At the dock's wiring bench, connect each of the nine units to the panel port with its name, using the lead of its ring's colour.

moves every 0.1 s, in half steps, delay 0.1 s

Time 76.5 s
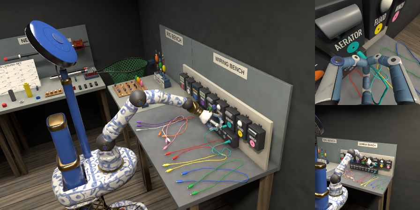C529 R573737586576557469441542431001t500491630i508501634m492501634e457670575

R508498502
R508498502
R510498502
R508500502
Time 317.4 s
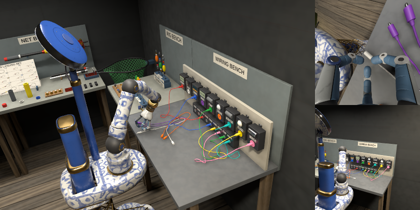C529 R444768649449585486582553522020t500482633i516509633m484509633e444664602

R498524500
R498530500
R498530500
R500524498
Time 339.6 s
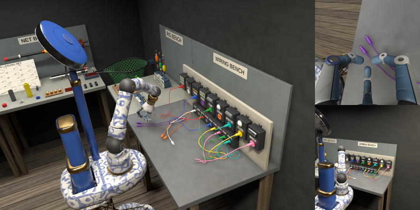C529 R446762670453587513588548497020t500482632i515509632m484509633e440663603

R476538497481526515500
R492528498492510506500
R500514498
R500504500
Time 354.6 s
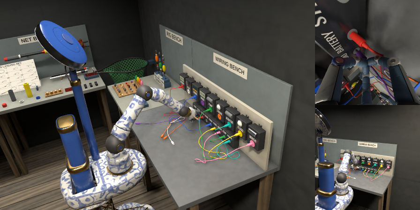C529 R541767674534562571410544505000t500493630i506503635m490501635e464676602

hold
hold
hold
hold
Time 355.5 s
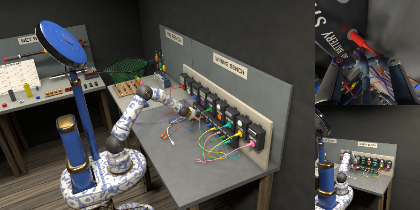C529 R541767674535562570411544505000t500493630i506503635m490501635e463675602

R492500502498500498500
R494502508
R498502508i479488480
R504502504
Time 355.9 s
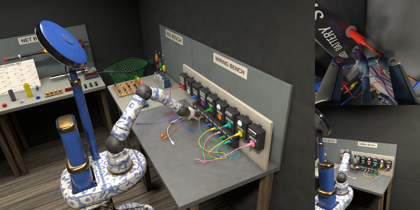C529 R540767675535562570411545505000t500493630i506503635m490500635e463675602

hold
R504498500
R504498500
R506500502
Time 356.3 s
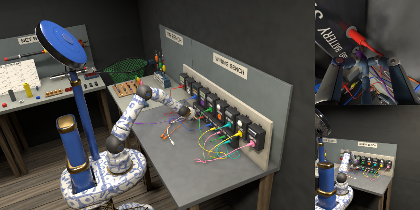C529 R540767675535562570411545505000t500493630i506503635m490500635e463676603

R506500502
R500500500
R500500498
hold
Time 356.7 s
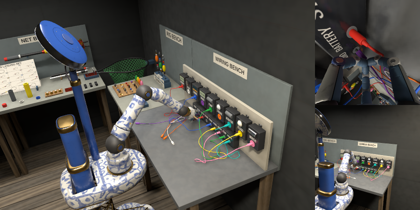C529 R541767675535562570411545505000t500493630i506503635m490500635e463676603

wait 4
R498500498
R494500498500500502500
R496500496
R500502494
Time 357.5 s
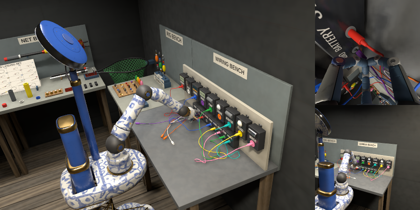C529 R540767675535562570411545505000t500493630i506503635m490500635e463675602

R502502494
R502502498
R504500500
R504500502
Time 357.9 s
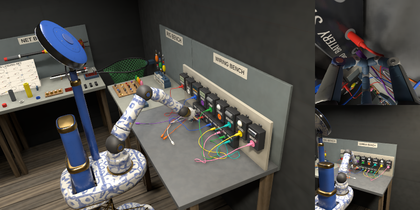C529 R541768674535562570411544505000t500493630i506503635m490500635e463676602

R504498502
R504498502
R506500500
R506500500
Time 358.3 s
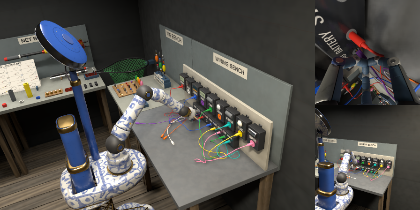C529 R541768675535563570411544505000t500493630i506503635m490500635e464676602

R500500500
hold
hold
hold
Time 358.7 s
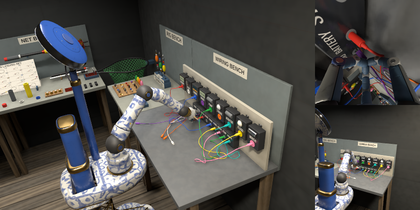C529 R541768674535562570411544505000t500493630i506503635m490500635e464676602

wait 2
R500500498
R496500496502498500500
R494498498
R494494500
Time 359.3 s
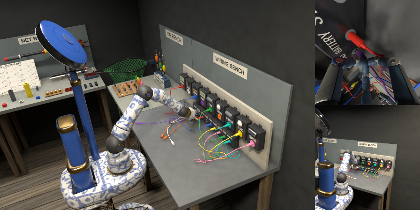C529 R540768674534562571410544505000t500493630i506503635m490500635e464675602

R498492502
R502494502
R504498502
R504500500
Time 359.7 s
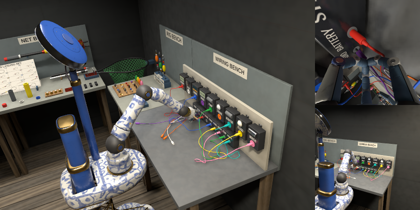C529 R540767674534562571411544504000t500493630i506503635m490500635e463675602

R504500500
R504500502
R506500502
hold
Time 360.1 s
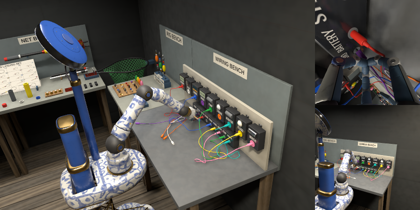C529 R541767675534562571410544504000t500493630i506503634m490500635e464676602

R500500500
hold
R500500500
hold
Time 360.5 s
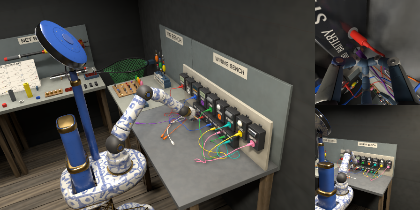C529 R541767675534562571411544504000t500493630i506503634m490500635e464675602

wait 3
R498500498
R494500496498502498500
R496500492
R500500492
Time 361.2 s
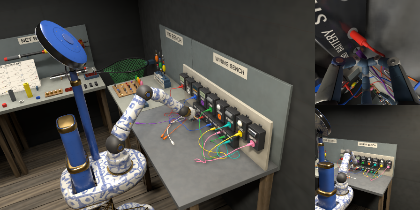C529 R540767674535562570411545505000t500493630i506503634m490500635e463675602

R504500496
R504500500
R504500500
R504500500
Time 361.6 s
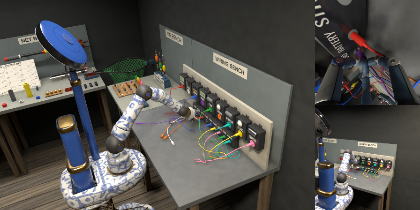C529 R541767673535562570411545505000t500493630i506503634m490500635e463675601

R504500502
R504500502
R506498502
R508498502
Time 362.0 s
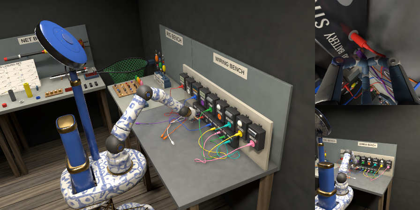C529 R541767674535562570411545505000t500493630i506503634m490500635e464675602

R500500498
hold
hold
hold
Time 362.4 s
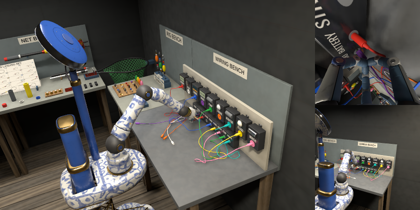C529 R541767673535562570411545505000t500493630i505503634m490500635e464675601

hold
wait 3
R502500502502498502500
R504500502
R508500502500500500500
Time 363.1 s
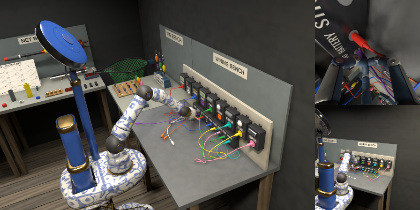C529 R541767674534562571411544505000t500493630i505504634m490500635e464675601

R510500503
R512500503
R516502503i479487480
R518502503
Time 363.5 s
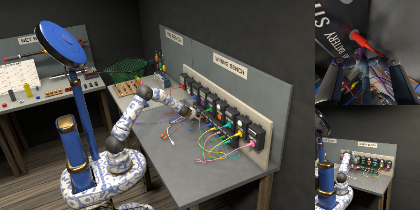C529 R542767674534562570411545504000t500494630i505505634m490500635e464676602

R518502503
R514502503
R510500502t500507497
R508500502
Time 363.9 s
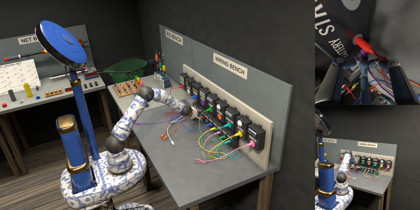C529 R545767675535562570411545505000t500495627i501507634m489496634e466677602

R508498502t500506498i485484484m523497483
R508500502t500506497m523496482
R510500504t500503499i489486488m520498486
R512500505t500501500i492488491m517499489
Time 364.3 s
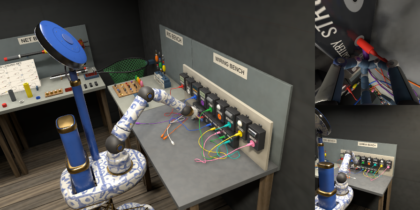C529 R545767675536562570411545506000t500496628i499507633m490497635e466678602

R514500507t500499502i496489494m513501492
R516500507t500498502i496489495m513501493
R518500509t500499502i495489494m514500492
R520500509t500499501i494488493m515499491
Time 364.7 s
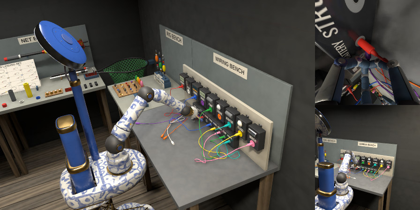C529 R546767675537561570412546507000t500497629i500508635m489499636e466678602

R502502502500498502500t500500501i493487491m516498490
R500502502498496504500t500500499i492486491m518497489
Rt500502499i491486490m518497488
R504502502498494504500i491487489m519497487
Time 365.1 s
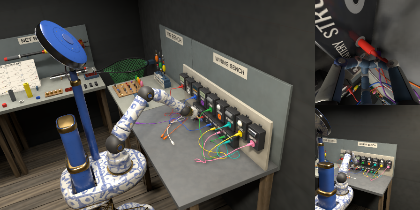C529 R546767675538561570412546508000t500497629i500508635m490499636e466677602

Rt500503498i490486488m520496486
hold
Rt500504498i489485487m521496485
Rt500504497m521495484
R500502502498494504500t500505497i488485486m522495484
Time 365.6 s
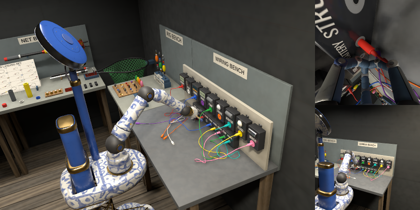C529 R546767675538561570412546508000t500497629i499508634m490498636e466678602

R492502500498492506500i488485485m523495483
R486502497t500506496i487484484m523495482
R482500493t500507496m524494481
R480498493498496502500i487484483m524494480
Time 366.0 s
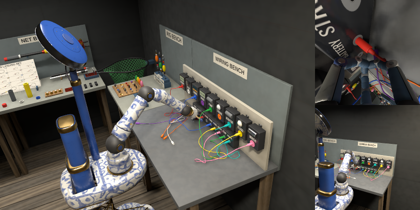C529 R544767674534562570410544505000t500496629i498507634m490498636e466677601

R482500493t500508495i486484482m525494479
R482500493i486483482
R482498493500498502500i485483482m526493478
R482500493t500509494i485483481
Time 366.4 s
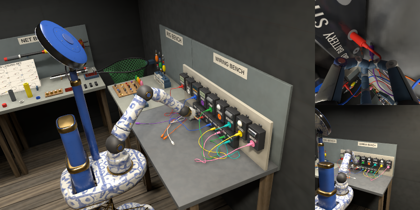C529 R540767673533563571410544503000t500497629i498507633m490497636e464674600

R484502493
R488500495
R494498498500498500500t500504498i494488490m518498486
Rt500501500i499490493m515500490
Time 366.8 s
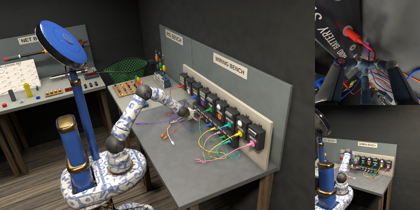C529 R537767672532563571410543502000t500496629i497507633m490497636e463673599

Rt500499502i502493496m511502493
Rt500497503i503494498m509503495
Rt500498502i502494498m510503494
Ri499497497m508499494
R496494494t500496502i501499498m506500495
R493486486t500490503i508502499m499504496
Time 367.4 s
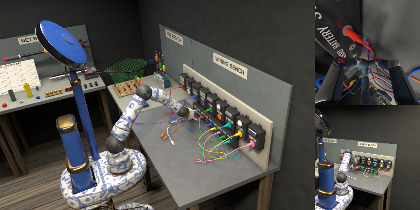C529 R537767672531563571410543501000t500496629i500508633m489498636e463673599

R476472469t500484504i514505500m493508497
R458460452t500485504i514506501m492509498
R446458453491488490500i511502501m495509500
R444464465477472475500t500497500m498506500
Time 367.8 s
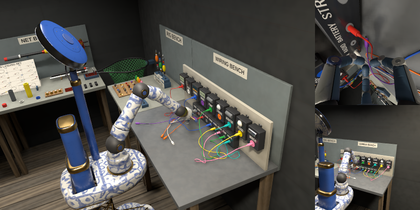C529 R531760664532563571410544501020t500481633i513512633m483505633e455664592

R449472479468456462500
R459476488462446454500
R466482494458440452500t500501500i501499500
R470484498458438454500
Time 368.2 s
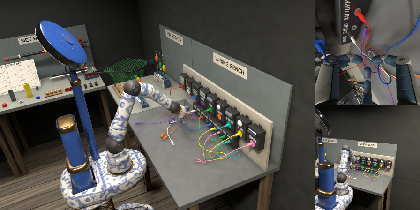C529 R521755660529569566428561467025t500479632i517511633m483510633e448659589

R472484499460436456500
R474484501462434458500
R474484501464434460500
R474486503464432462500
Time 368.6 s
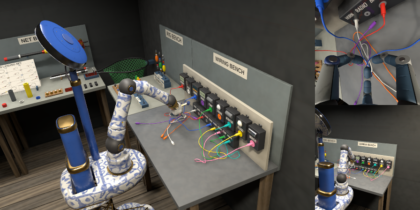C529 R515751660524580556484560421024t500480633i518510633m483510633e441657588

R476486505466430464500
R478486509466428466500
R477488511468428468500
R477490511469426470500
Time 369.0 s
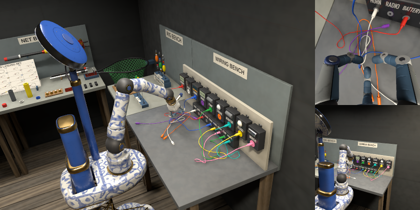C529 R509748661519587545542534416024t500480633i518510633m483510633e439656590

R479490515469424472500
R483490517471424475500
R485490519471422477500
R487490519473422479500
